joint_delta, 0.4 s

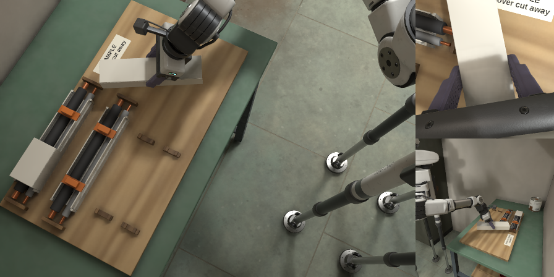R joints 31 103 -96 122 -109 60 59, 686 275 93, 40 33 -85, 65 -76 1, 59. Torso joints 645. Base. Camera 314 538 961, 18 -23 -96, -79 -62 0

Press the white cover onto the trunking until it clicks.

R421485518411599459275494 B500500500
